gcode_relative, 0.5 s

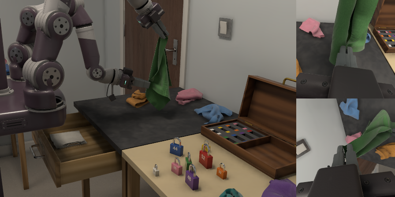R 554 -101 1187, 65 0 -76, -76 5 -65, 8. L 502 -60 975, 94 -16 -29, -18 -98 -7, 2. Base. Camera -138 -1276 1363, 45 84 -31, 88 -47 2

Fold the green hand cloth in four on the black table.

T1 G91 G1 X-14.8 Y-7.4 Z-3.0 A3.0 B0.9 C-4.9 S4.5
T2 G91 G1 X-23.8 Y24.7 Z26.4 A8.1 B0.5 C-14.8 S3.8
